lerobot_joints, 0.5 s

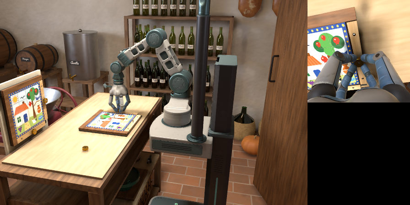R joints 86 -83 24 110 0 46 142, 444 -182 874, 0 0 -100, -81 -59 0, 23, tips 0 -20 157, 21 0 157, 0 22 157, -21 0 157. Torso joints 570. Base. Camera -165 1301 1510, 24 -90 -35, -97 -26 0
{"j1.pos": 85.7, "j2.pos": -83.2, "j3.pos": 23.8, "j4.pos": 109.8, "j5.pos": 0.0, "j6.pos": 46.4, "j7.pos": 141.7, "grip.pos": 14, "thumb_x.pos": 0.0, "thumb_y.pos": -20.3, "thumb_z.pos": 157.1, "index_x.pos": 21.1, "index_y.pos": 0.0, "index_z.pos": 157.4, "middle_x.pos": 0.0, "middle_y.pos": 21.7, "middle_z.pos": 156.9, "ring_x.pos": -21.0, "ring_y.pos": 0.0, "ring_z.pos": 156.7, "t1.pos": 569.7, "forward.pos": 0.0, "left.pos": 0.0, "turn_left.pos": 0.0}

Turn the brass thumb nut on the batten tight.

{"j1.pos": 84.9, "j2.pos": -82.4, "j3.pos": 23.4, "j4.pos": 110.4, "j5.pos": 0.0, "j6.pos": 46.1, "j7.pos": 153.8, "grip.pos": 5, "thumb_x.pos": 0.0, "thumb_y.pos": -5.0, "thumb_z.pos": 149.3, "index_x.pos": -1.9, "index_y.pos": 0.0, "index_z.pos": 145.0, "middle_x.pos": 0.0, "middle_y.pos": 0.1, "middle_z.pos": 145.5, "ring_x.pos": -0.8, "ring_y.pos": 0.0, "ring_z.pos": 146.4, "t1.pos": 569.8, "forward.pos": -0.1, "left.pos": 0.0, "turn_left.pos": 0.0}
